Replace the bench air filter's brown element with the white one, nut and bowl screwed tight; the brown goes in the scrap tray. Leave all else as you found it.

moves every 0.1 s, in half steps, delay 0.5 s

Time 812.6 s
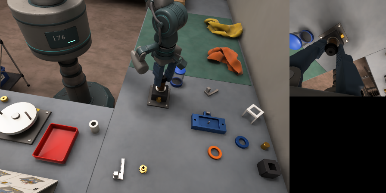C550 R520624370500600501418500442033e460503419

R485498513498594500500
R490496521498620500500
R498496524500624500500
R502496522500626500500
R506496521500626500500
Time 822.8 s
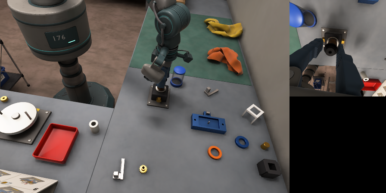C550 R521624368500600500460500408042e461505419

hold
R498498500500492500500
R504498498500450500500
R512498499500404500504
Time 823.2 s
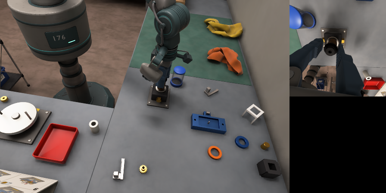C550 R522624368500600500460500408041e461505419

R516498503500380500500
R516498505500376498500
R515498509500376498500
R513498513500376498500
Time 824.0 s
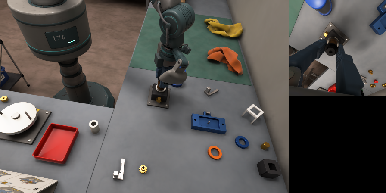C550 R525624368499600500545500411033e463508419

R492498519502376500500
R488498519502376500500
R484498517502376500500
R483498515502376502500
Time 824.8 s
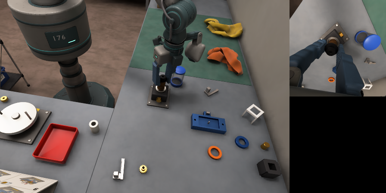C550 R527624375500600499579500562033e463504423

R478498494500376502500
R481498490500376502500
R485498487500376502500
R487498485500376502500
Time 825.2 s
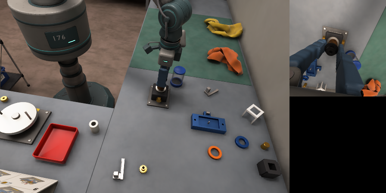C550 R524624376500600500503500600033e462501423

R491498483498376502500
R496498482498376502500
R500498482498374500500
R503498484500382500500
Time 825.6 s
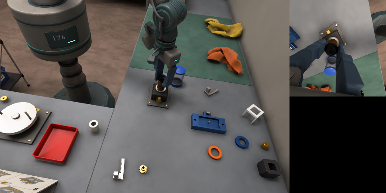C550 R520624375501600500424500566033e460501422

R503498490498424500500
R500498496498470500500
hold
hold
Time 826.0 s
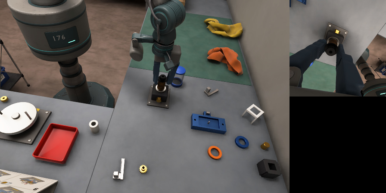C550 R519623372500600500401500483033e460502420

R496498500500502500513
R492496499500508500500
R488484503498544504500
R483472511495586510500
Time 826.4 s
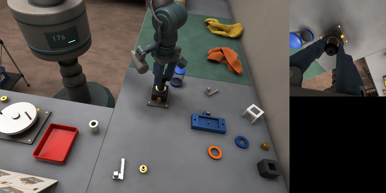C550 R520623370500600500419500442033e460503420

R488464519495608512500
R496466524499612514500
R504478518501612512500
R509492517505612512500
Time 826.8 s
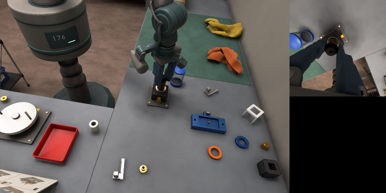C550 R519623370499600500413499452046e460502420

R511502513507612511500
R513504509507612509500
R514502505506612505500
R512498503504606500500
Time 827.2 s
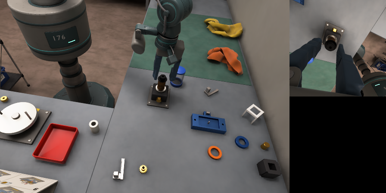C550 R519617374491600502404491527046e461501422

R506496501502568500500
R500498500500528500500
hold
hold
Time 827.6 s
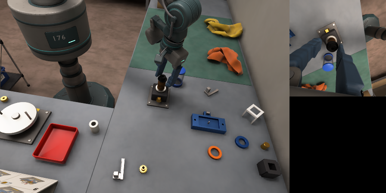C550 R522618375491599514452483586046e462507419

R498498500500498498471
hold
hold
hold
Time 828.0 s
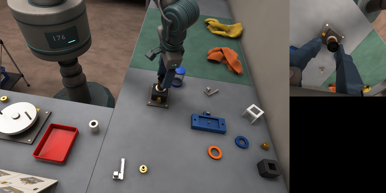C550 R523618375496598517481483597046e461507418

hold
hold
R498496502500500500495
hold
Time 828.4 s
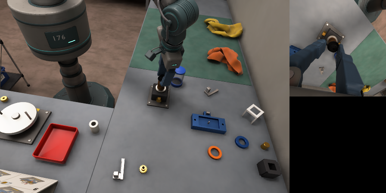C550 R523618375496598517481483597022e461507418

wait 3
R492496499498452500500
R486496497500402500500
R487496493500378500500
R489496491500376500500
R491496489500376500500
R493496487500376500500
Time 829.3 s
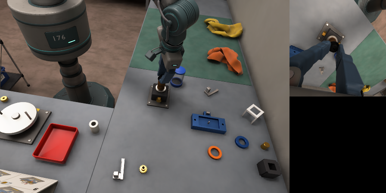C550 R523618375496598517479482596022e462507418

R497496488500376500500
R499496488500376500500
R501494488500376500500
R503492490502384500500
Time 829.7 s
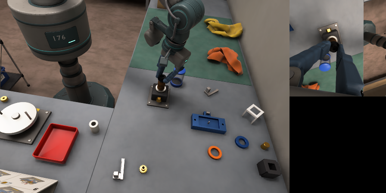C550 R521618374484598508414482547022e464509421

R503494494500426500500
R500496498500470498500
hold
R498496502500500500500
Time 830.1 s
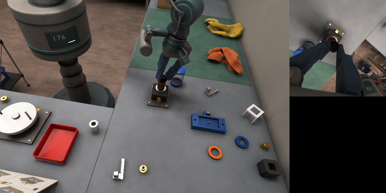C550 R521618371484598493408482464022e464504424

hold
hold
R492476495500506500500
R487456485500512500500
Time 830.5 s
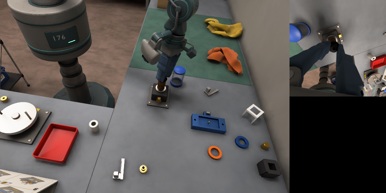C550 R521617370488598487433483428022e463502425

R468450451500528498500
R449468417500542500500
R435496394500552500500
R437524394500554500500
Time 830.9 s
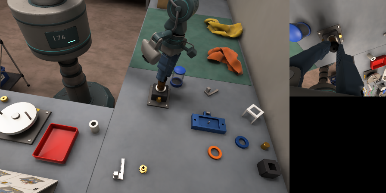C550 R521617370488598487433482428022e463502425

R447562417500556500500
R461594442498554500500
R475608470498550500500
R487602487498542500500
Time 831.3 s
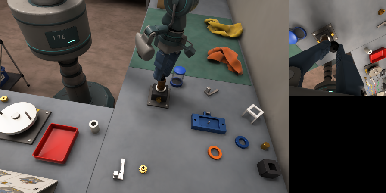C550 R514610358485598490418483445022e458503418

R494586497498528500500
R496572502498516500500
R498550502
R498534502
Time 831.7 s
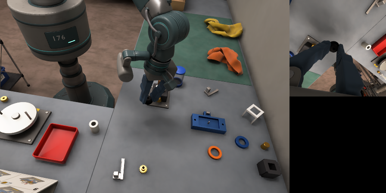C550 R504624342483598497404482480022e457519406

R498514500500500498500
hold
R496498502
hold
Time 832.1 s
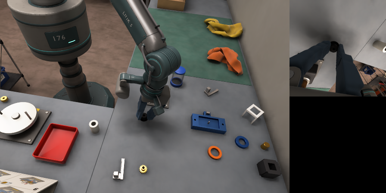C550 R503642342482598500402482498022e459531403

R498498502500500500517
hold
hold
hold
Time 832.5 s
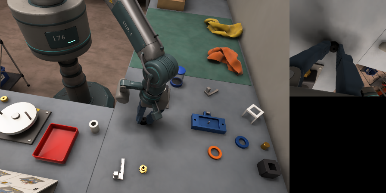C550 R503645341483598500402483499022e459533403

hold
hold
R496494502
R494476501
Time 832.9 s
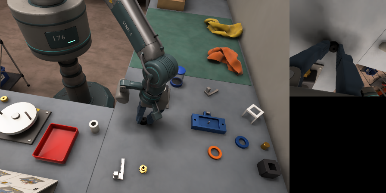C550 R503645341483598500402483499039e459533403

R492452501
R494418501500500498500
R497394506501500494500
R504378518501498492500
R513380535501498490500
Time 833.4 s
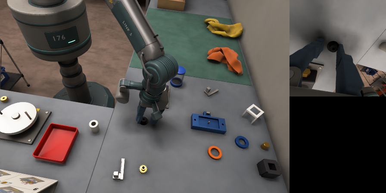C550 R503644342483598500402483499039e459531403

R529402563501498490500
R541430586501500488500
R549466605501498488500
R549494605501498490500
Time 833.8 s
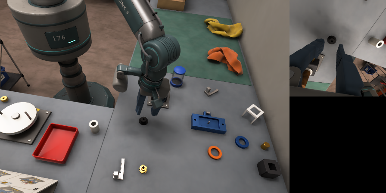C550 R503625343486599500401486498039e455516406

R542526588503498490500
R531548563503500492500
R513560533503500494500
R503556512
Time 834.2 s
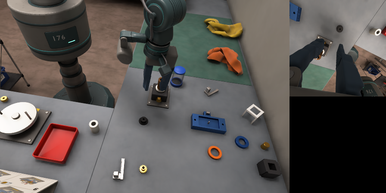C550 R511610358494600499400494497039e454499417

R502540502
R504526502
R504510502
hold
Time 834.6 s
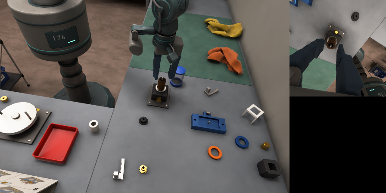C550 R519618372499600500400499496039e458499422

hold
hold
R498498500500500500485
hold
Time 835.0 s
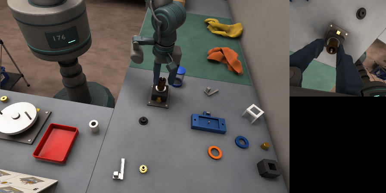C550 R520625372500600500400500496039e461503421

hold
hold
R498484502
R496462502
R494430499
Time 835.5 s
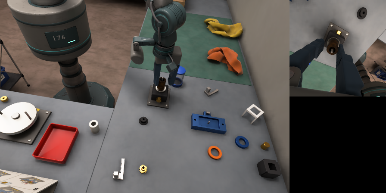C550 R520625372500600500400500496030e461503420

R490404497
R468404479500502500500
R430432456500504500500
R397466435502506500500
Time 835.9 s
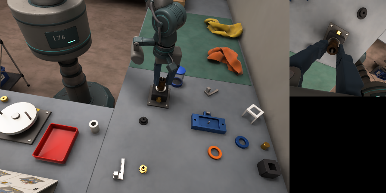C550 R520624372500600500400500496029e460501421

R386486428502508500500
R386494428500508502500
R386496430498506502500
R386496428498506502500
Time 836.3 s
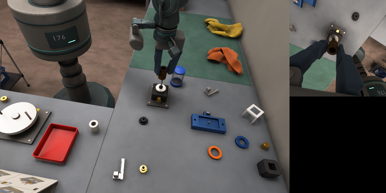C550 R516607370500600499400500497029e452491422

R386498428500506500500
R386498428500506500500
R388496430500506502500
R388496430498506502500
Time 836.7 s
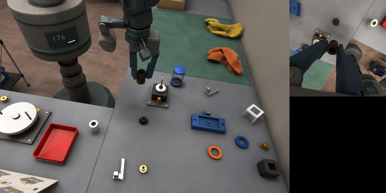C550 R493604355500600500400500502029e440486416

R388498430498506502500
R390508430498508502500
R394522432500508502500
R409542442500506500500
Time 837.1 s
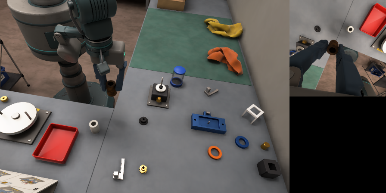C550 R470604341501600501400501506029e429486408

R430562456498504500500
R454570472498504502500
R475568486498504502500
R490556495
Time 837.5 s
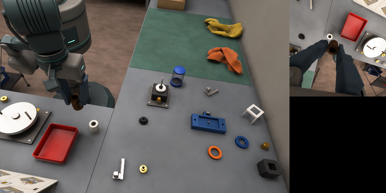C550 R447605327500600500401500511029e418489400

R498544502498502500500
R500526504
R500510502
hold
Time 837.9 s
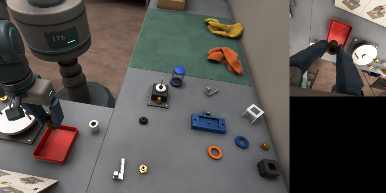C550 R433618318500600501401500514029e414498392

hold
hold
hold
hold
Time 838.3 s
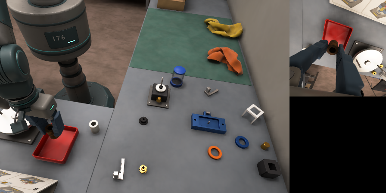C550 R433626318500600500401500515029e414502390

R504498504
R506498505
hold
R502496504
hold
R500498502
R498514498
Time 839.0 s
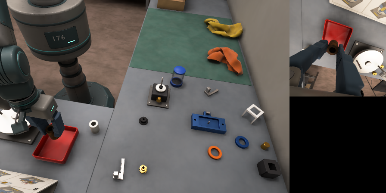C550 R433627318500600500401500515029e414502390

R495532493
R493546493
R495546493
R496538498
R500528502
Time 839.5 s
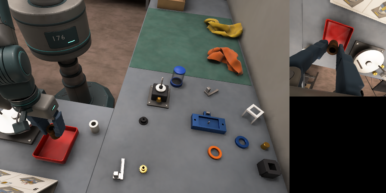C550 R433627318500600500401500515029e414503390

R500514504
hold
hold
R500498502
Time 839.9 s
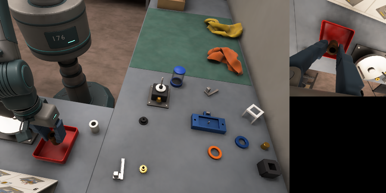C550 R432636316500600500401500515029e414510386

R500500502
hold
hold
R500498502
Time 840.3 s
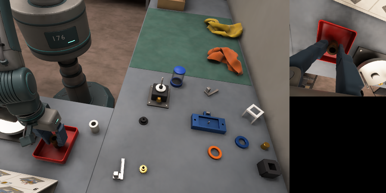C550 R432639316500600500401500515029e415511386

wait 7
R500496502500500500515
hold
hold
hold
R500494504
R498478504
R495456506500508500500
R501422510500532500500
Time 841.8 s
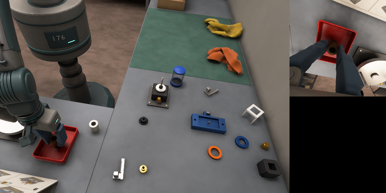C550 R432639316500600500401500515040e414511386

R516400522500558502500
R547396538500582502500
R575414555500594500500
R599448565500598500500
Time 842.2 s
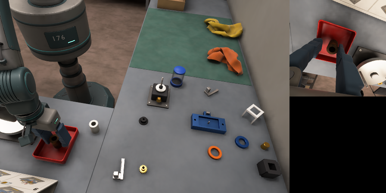C550 R431637316500600500401500516044e414508387

R606484570502596500500
R601516561502586500500
R582536549502576500500
R555546533500562498500
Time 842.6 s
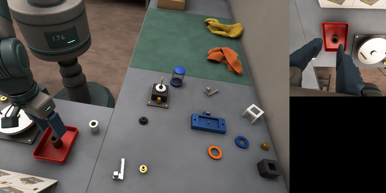C550 R437619321500600500418500557044e417494396

R534548519500550498500
R517540510500538498500
R510530505500526498500
R502514502500514498500
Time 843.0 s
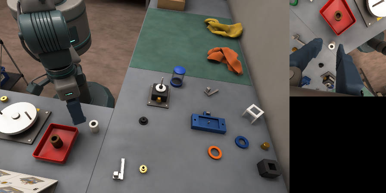C550 R458617333499600500468500595044e428493401

hold
hold
hold
hold
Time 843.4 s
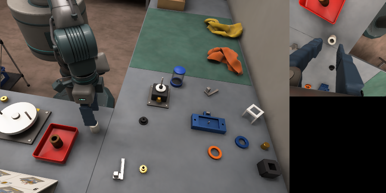C550 R465626336499600500502500600044e432498400

hold
hold
hold
R498498502
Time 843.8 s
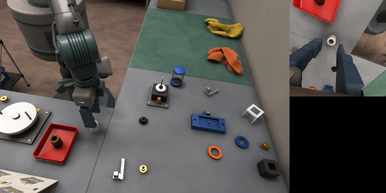C550 R465628336500600500505500600044e432499399

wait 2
R498500502
R496516498
R493536493
R492548495
R496548498
R498536498498500500500
R499524494
hold
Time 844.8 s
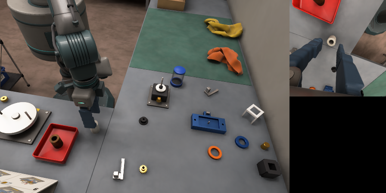C550 R464630336500600500505500600044e432501398

R498502498
hold
hold
R500496502500500500480
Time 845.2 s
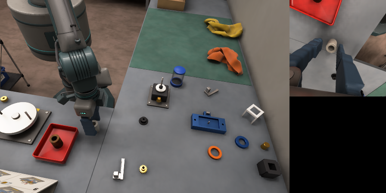C550 R463639335500600500505500600044e433507395

hold
hold
hold
hold
hold
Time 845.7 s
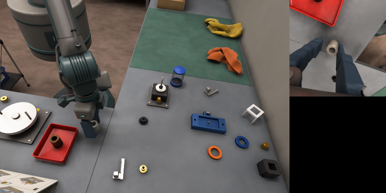C550 R463640334500600500505500600044e433507394

R500472502
R500442502
R504404504
R511382511
R532374525
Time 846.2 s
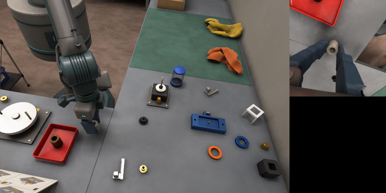C550 R463640334500600500505500600029e433507395

R554384543
R583418564
R602450575
R613480584
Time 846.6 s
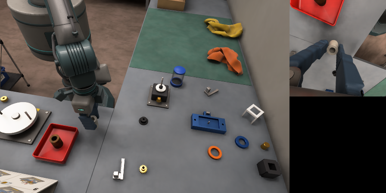C550 R464627334500600500505500600029e431497400

R615492584
R613498586
R611498584
R602500577
